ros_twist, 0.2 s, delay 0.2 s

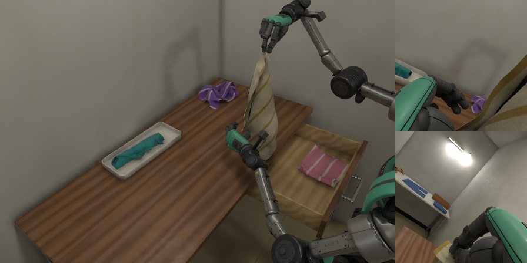R 578 -125 1270, 8 60 -80, 6 79 61, 0, tips 13 44 124, 23 45 124, 6 53 126, -10 43 56, -22 42 51. L 636 -76 939, 30 -92 -26, -94 -25 -22, 30, tips 15 -24 125, 24 -69 125, 6 -69 125, -10 -40 66, -21 -39 60. Base. Camera 166 796 1708, 49 -61 -62, -80 -60 -4

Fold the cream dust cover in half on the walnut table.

right_twist: {linear: {x: 0.000, y: 0.000, z: 0.000}, angular: {x: 0.00, y: 0.00, z: 0.00}}
right_gripper: {position: 0.000}
right_thumb: {thumb_x: 0.000, thumb_y: 0.000, thumb_z: 0.000}
right_index: {index_x: 0.000, index_y: 0.000, index_z: 0.000}
right_middle: {middle_x: 0.000, middle_y: 0.000, middle_z: 0.000}
right_ring: {ring_x: 0.000, ring_y: 0.000, ring_z: 0.000}
right_little: {little_x: 0.000, little_y: 0.000, little_z: 0.000}
left_twist: {linear: {x: 0.000, y: 0.000, z: 0.000}, angular: {x: 0.00, y: 0.00, z: 0.00}}
left_gripper: {position: 0.014}
left_thumb: {thumb_x: 0.000, thumb_y: -0.011, thumb_z: 0.000}
left_index: {index_x: 0.000, index_y: 0.017, index_z: 0.000}
left_middle: {middle_x: 0.000, middle_y: 0.016, middle_z: 0.000}
left_ring: {ring_x: 0.000, ring_y: 0.000, ring_z: 0.000}
left_little: {little_x: 0.000, little_y: 0.000, little_z: 0.000}
cmd_vel: {linear: {x: 0.000, y: 0.000}, angular: {z: 0.00}}
